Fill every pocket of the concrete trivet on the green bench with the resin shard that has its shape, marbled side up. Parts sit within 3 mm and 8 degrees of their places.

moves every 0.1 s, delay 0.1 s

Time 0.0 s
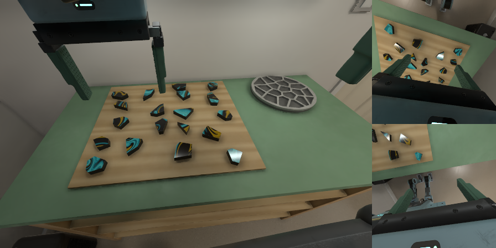C548 R558525290500600500599500516110e620487247 L472538300500600500401500484110e407517277 E491548

hold
R503503500500501500500 L497502499500499500500e495498497
R507507500500502500500 L492506498500498500500e488496493
R515515500500505500500 L484511497500497500500e479493487
R524524500500508500500 L474518495500495500500e469492480
R532532500500510500500 L465525493500493500500e461497475
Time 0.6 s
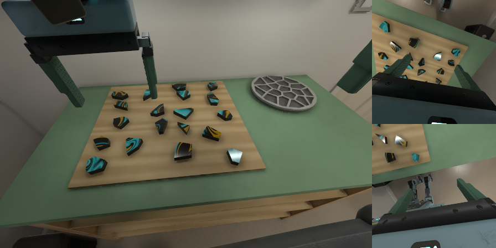C548 R564531290500600500600500508110e626493245 L465543298500600501402500479110e398515271 E491548

R538539500500512500500 L458529492500491500500e457510474
R543544500500514500500 L453532491500490500500e456519472
R546546500500514499500 L450535490499490500500e458524470
R536536500500511499500 L462527492499492500500e468518474
R517518500 L481514496500496500500e486509487
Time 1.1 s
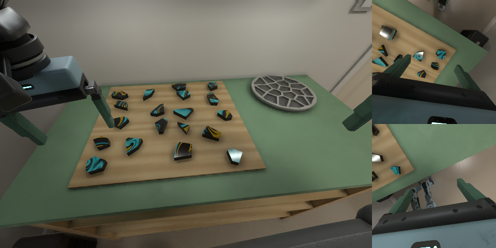C548 R586553290500600501599500485110e642525243 L441560293500600500407500462110e376523256 E491548

R507506500500502499500 L492505498500498500500
R505504500499502499500 L495503499
R505505500 L495503499
R505505500500501500500 L495503499500499500500
R504504500500502500500 L495503499
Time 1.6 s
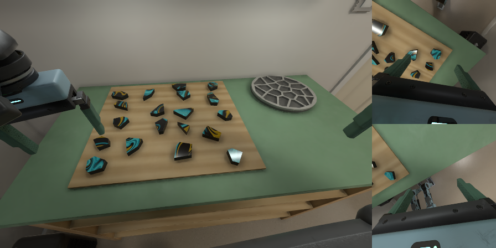C548 R590557290500600500598500481110e644532243 L438562292501600501408501460110e373525253 E491548

R504504500 L496504499500499500500
R505504500500501500500 L495504499500499501500
R505504500500502500500 L495503499500499501500
R505505500 L495503499500499500500
R501504501500499499500e500497498 L495504499
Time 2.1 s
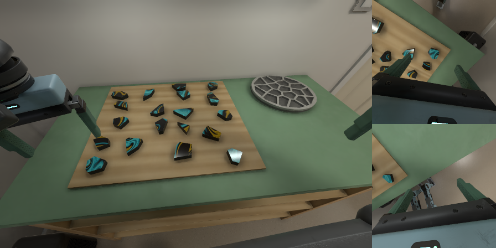C548 R592559290500600500598500478110e644538244 L435564292500600501409500458110e372527251 E491548

R496503503500498498500e499470489 L495504499500499500500
R498503502e497452476 L495503499500498500500
R507505498500503501500e495452463 L495503499
R512505497501505502500e495467466 L495503499500499500500
R509505499501504501500e497485481 L495503499
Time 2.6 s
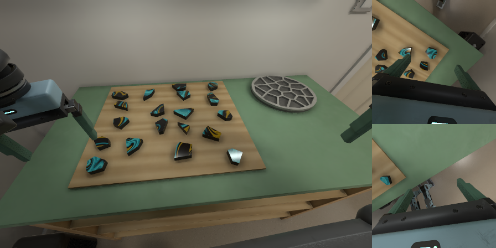C548 R594562290501600500597499476110e642519231 L432566291500600501410500456110e370528249 E491548

R505505500e498494492 L495504499500499500500
R506506500500502500500e499497493 L494505499
R514514500500505500500e500498487 L485511497500497500500
R523523500500507500500 L475518495500494500500
R521521500500507500500 L477516495500495500500
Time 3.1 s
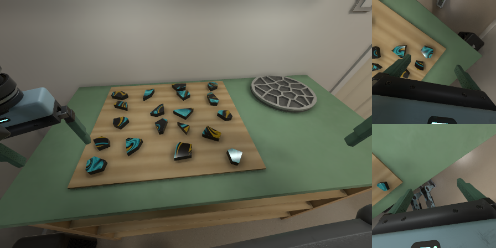C548 R601568290500600500595500469110e642516224 L425572289500600500413500451110e365532243 E491548

R514514500500505500500 L485510497500497500500
R507507500 L493505499
hold
L499500500
R500500500
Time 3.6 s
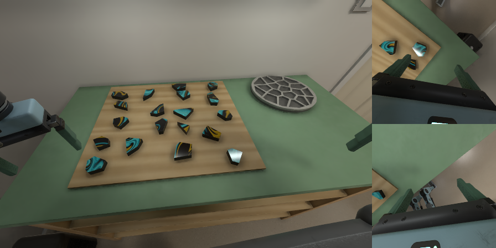C548 R605572290500600500593500465110e641515222 L421574289500600500414500449110e363534239 E491548

hold
B501498498
B503495493
B506491488
B508486483
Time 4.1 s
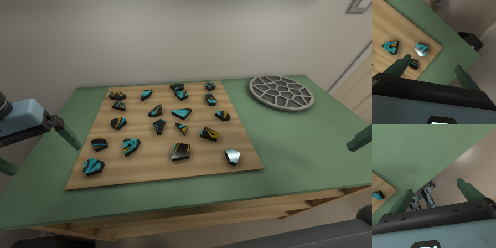C548 R605572290500600500593500465110e642515222 L421574289500600501414500449110e364534239 E491548

B510482478
B512479473
B514476468
B515473465
B517470462
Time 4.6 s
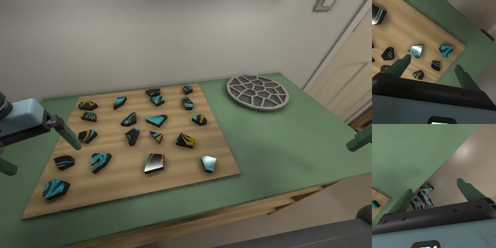C548 R605572290500600500593500465110e642515222 L421574289500600500414500449110e364534239 E491548

B518467459
B519465456
B520464454
B520463452
B520462452
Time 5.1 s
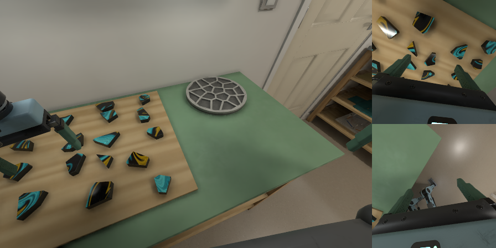C548 R605572290500600500594500465110e642515222 L421574289500600500414500449110e363534239 E491548

B521462451
B521462451
B520463452
B520464454
L500500499 B519465456
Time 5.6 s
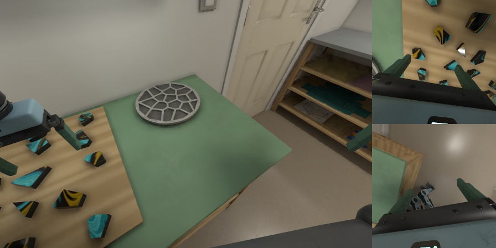C548 R605572290500600500594500465110e641515222 L421574289500600500414500449110e363534239 E491548

B518467458
B517469461
B516472465
B514476469
B512479472
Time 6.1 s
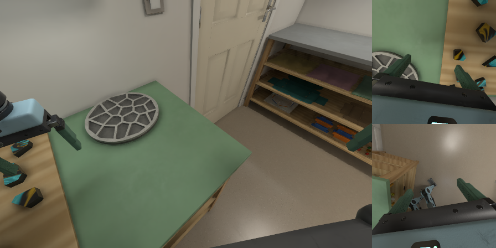C548 R605572290500600500594500465110e641515222 L421574289500600500414500449110e363534239 E491548

B510482477
B508486482
B506490487
B504494492
hold
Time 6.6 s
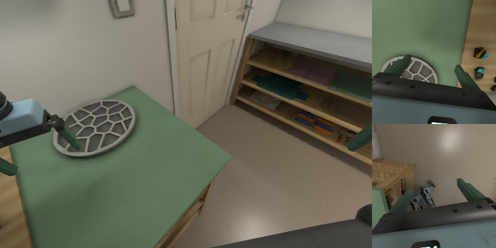C548 R605572290500600500594500465110e641515222 L421574289500600500414500449110e363534239 E491548

hold
hold
E510498
E533493
E566487
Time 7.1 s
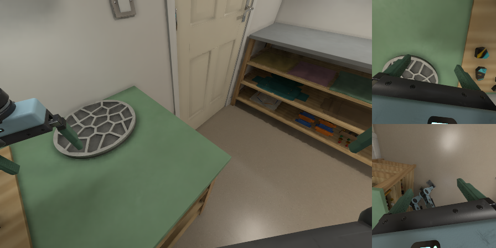C547 R608572285500600500592500460110e641516215 L423575292500600500412500453110e364534245 E494547

E598480
E620476
E627474
E617476
E593481
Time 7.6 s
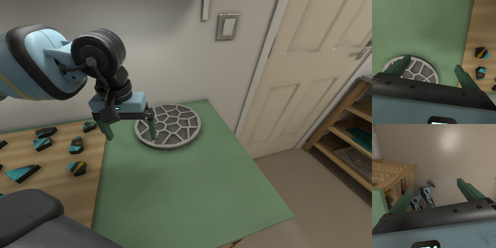C540 R620575212500600500553500415110e607518136 L472577322500600500401500511110e396537318 E528540

E558488
hold
hold
hold
hold
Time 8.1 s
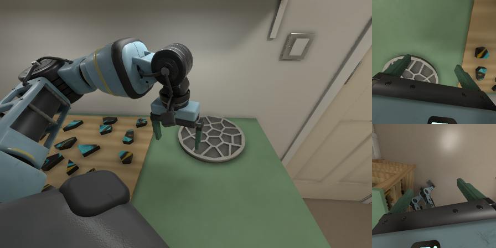C538 R614576188500600500535500406110e587519115 L491578326500600500405500531110e416537336 E540538

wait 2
L497506500500498500460
L492513501500495500460
L479515504500492500460
L466514506500490500460
L452513507500487500471
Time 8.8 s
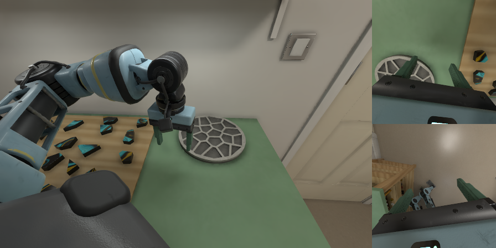C538 R614576188500600500535500406110e586519115 L485583327500600500402500522065e406541333 E540538

L441511507500485500500
L436508506500484500500
L435506504500483500500
L435505501500484500500
L434504498499484501500e453512441
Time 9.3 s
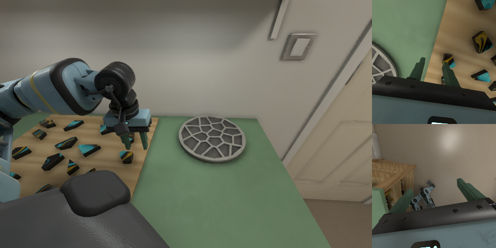C538 R614576188500600500535500406110e587519115 L451588329501600501400501492043e374547308 E540538

L434502494499483501500e461514438
L436502492500484500500e468510434
L442503491500486500500e476495436
L450504491500487501500e483487443
L463505493500490501500
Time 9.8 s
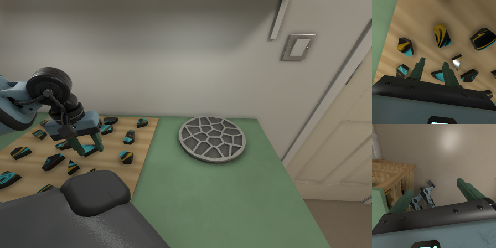C538 R614576188500600500535500406110e587519116 L416590325501600500407501464043e358548273 E540538

L474507496500493501500
L485508498
L493507499500499500500
L498504500500499500500
L500502500
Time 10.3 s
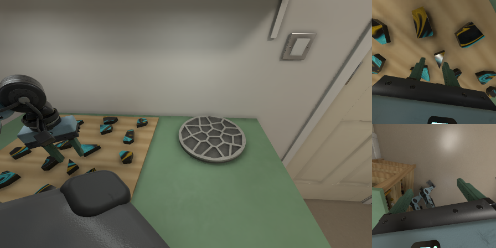C538 R614575187500600500535500406110e586519115 L406593323500600500411500455043e357548264 E540538

hold
hold
hold
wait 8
L499504497
L497507494
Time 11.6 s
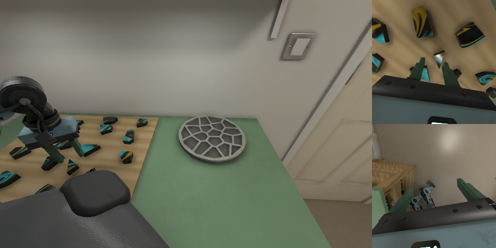C538 R614576187500600500535500406110e586519115 L406594323500600500411500455043e357548264 E540538

L496509494
L496512496
L498514498
L499513499e500504498
L500509499
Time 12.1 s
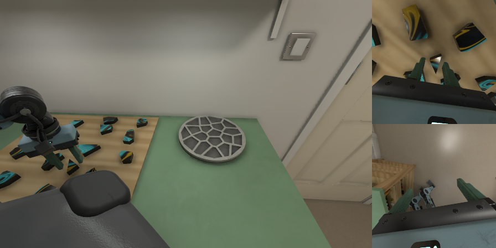C538 R614576187500600500535500406110e586519115 L404600321500600500411500455043e357548261 E540538

L500504500
hold
hold
L500500500500501500475
hold
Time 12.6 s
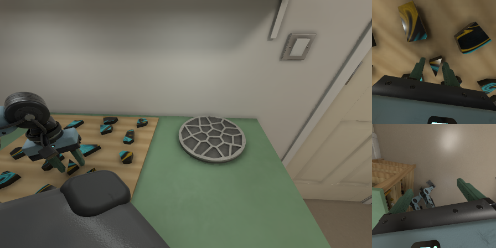C538 R614576188500600500535500406110e587519115 L404602321500600500411500455042e357549260 E540538

L500500500500500500500
hold
hold
hold
L500494500500500500490
L501487500
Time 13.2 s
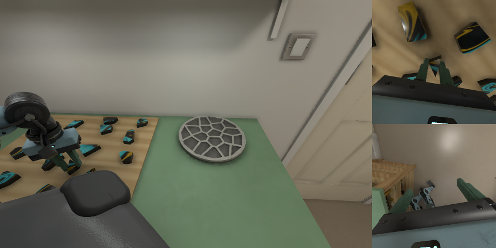C538 R614576188500600500535500406110e587519115 L404602320500600500410500456026e357549260 E540538

L504482501500498500500
L509480502500496500500
L522482506500492501500e503500528
L536486510500487500500
L549491514500481500500
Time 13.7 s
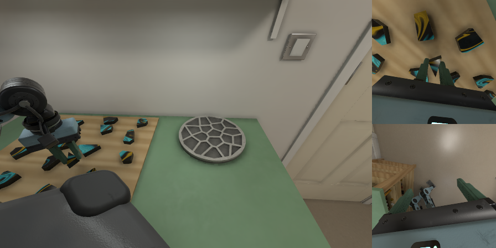C538 R614576188500600500535500406110e587519116 L412593323500600501415500447026e358548272 E540538

L557495516499477500500
L561498516499477500500
L562500515500476500500
L562500514501476500500
L562500514501476500500
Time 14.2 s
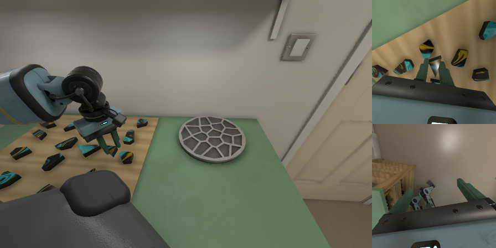C538 R614576188500600500535500406110e587519115 L444591331499600500445499416026e375546310 E540538

L562500513501476499500
L562500512501476499500e556503544
L562499511500476500500e559500538
L563499510500476500500
L563500508501476499500
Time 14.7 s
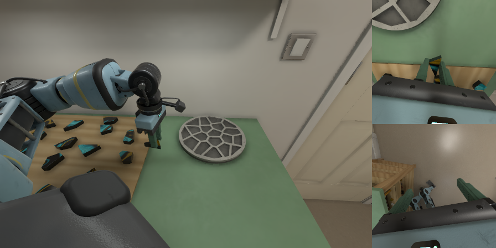C538 R614576188500600500535500406110e587519115 L479590339499600499488499401026e407547334 E540538

L563501507501476499500
L563500507501476500500
L562500507501477500500
L563500506501477499500e560495503
L562500505500476499500
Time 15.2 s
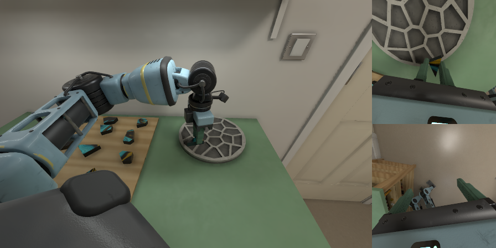C538 R614576187500600500535500406110e586519115 L514590342499600500532500405026e442547340 E540538

L556500504501478499500
L549502504501482499500
L537507503501486499500
L525511502500490500500
L514512502500494500500
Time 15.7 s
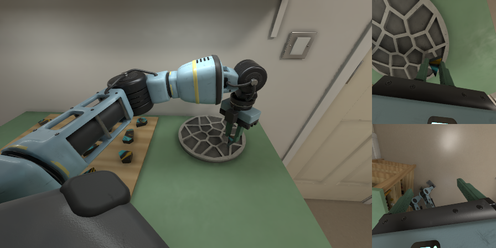C538 R614575187500600500535500406110e586519115 L540591344500600500563500422026e466546336 E540538

L506510502
L501506502
L500503501
hold
hold
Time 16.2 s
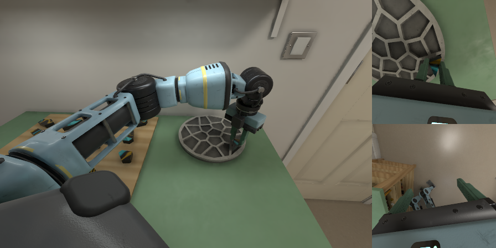C538 R614575187500600500535500406110e586519115 L543595345500600500565500424026e467547336 E540538

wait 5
L500503498
L499507497501500500500
L499508498
L500507500
L500507500
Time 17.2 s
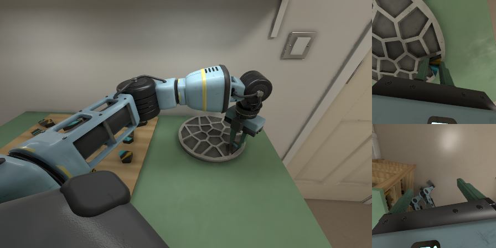C538 R614575187500600500535500406110e586519115 L543598344500600501565501424026e467549336 E540538

L500507500
L500505500
hold
hold
hold
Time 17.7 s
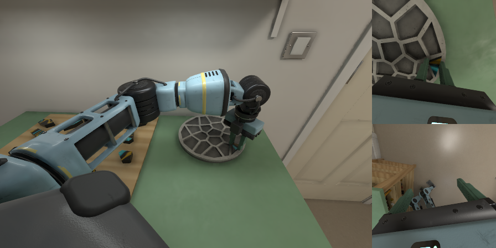C538 R614575187500600500535500406110e586519115 L543600344500600501565501424026e467550336 E540538

L500499500500500500515
L500500500500500500507
L500500500
hold
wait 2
L500494500
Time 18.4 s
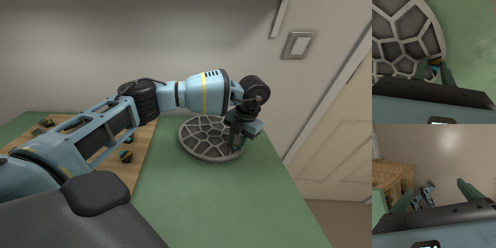C538 R614575187500600500535500406110e586519115 L543600344500600501565501424033e467550336 E540538

L499488500
L496483500
L490481500500500500531
L477483499500502500500
L463487499500503500500
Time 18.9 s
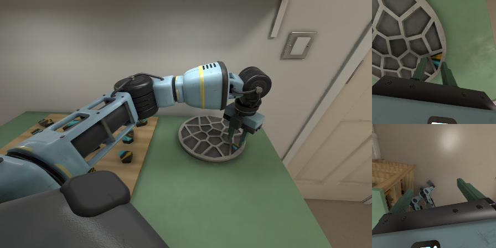C538 R614575187500600500535500406110e586519115 L539592344500600501565501424050e461546337 E540538

L448492499500504500500
L439495498499504500500
L436498497499504500500
L435500498499505501500
L436501498499505501500
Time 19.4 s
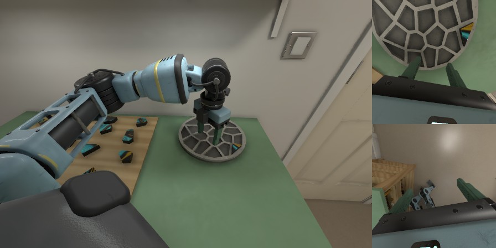C538 R614575187500600500535500406110e586519115 L509589342501600501559501419064e429547339 E540538

L436500497499505501500e436497486
L436501497500505501500e439498481
L435501498500505501500e438500475
L436500498499505500500
L436499498499505500500
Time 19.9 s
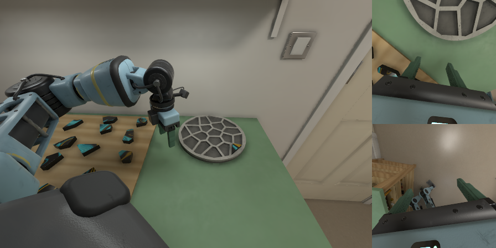C538 R614574187500600500535500406110e586519115 L473589341500600501551501414064e395546327 E540538

L435501498499505501500
L436501498499504501500
L437500498500504500500
L437500498500505500500
L436500498500505500500e468501447
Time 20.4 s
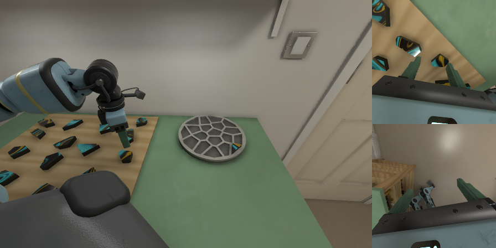C538 R614574187500600500535500406110e586519115 L437589339500600501543501410064e368545300 E540538

L437500498500504501500e474504449
L437500499500504501500
L436500499500505500500
L436500498500505500500
L437501498500505501500e493492463
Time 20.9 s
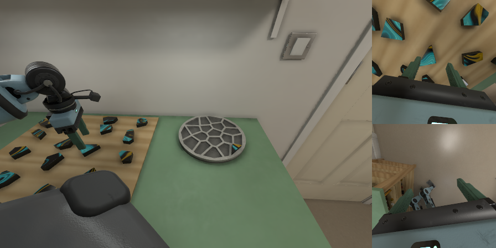C538 R614575187500600500535500406110e586519115 L402590337500600501535500406064e358547273 E540538

L437501499500505501500
L437499499500505501500
L436499499500505500500
L437501498500504500500e499501487
L443503498500504501500e499504493
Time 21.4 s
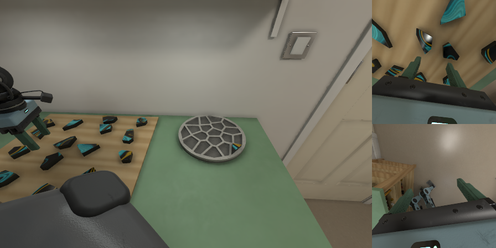C538 R614575187500600500535500406110e586519115 L366589336500600500526500404064e356544260 E540538

L451505499500504501500
L464510500500503501500
L475514500500502501500
L486514501
L494512501
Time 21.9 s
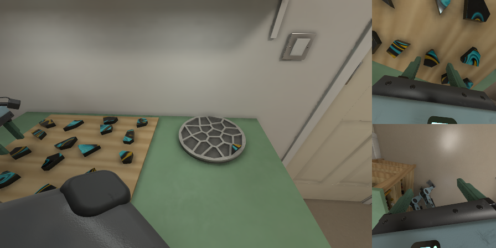C538 R614576187500600500535500406110e586519115 L345595335500600499521499402064e356546259 E540538

L499508501
L500504500
hold
hold
hold
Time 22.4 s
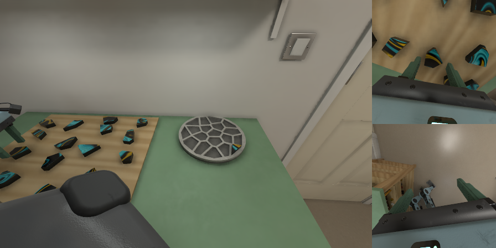C538 R614576187500600500535500406110e586519115 L344598335500600500521500402064e356546259 E540538

L500504500
L500507500
L500508500e500506500
L501508500
L501505500
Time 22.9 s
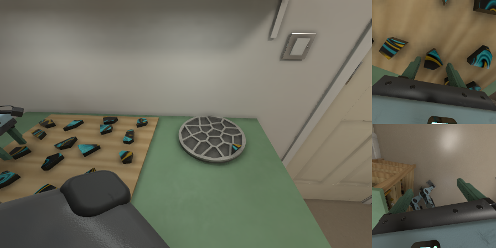C538 R614575187500600500535500406110e586519115 L344601335500600500521500402064e356548259 E540538

L500502500
hold
L500500500500500500475
L500500500
hold
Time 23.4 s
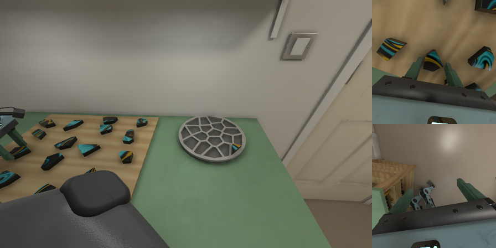C538 R614575187500600500535500406110e586519115 L344602335500600500521500402047e356548259 E540538

hold
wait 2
L500494500
L500487500
L504482500500499500500
L510480501500497500500
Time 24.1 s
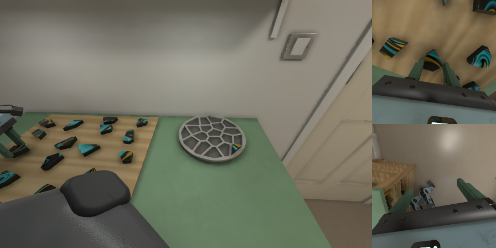C538 R614575187500600500535500406110e586519115 L345598335500600500521500402047e356546259 E540538

L522482504500492500500e500497503
L536486508500487500500e501498507
L548491511500482500500e501498511
L557494511500479500500e501500515
L561497512500478500500e502499521
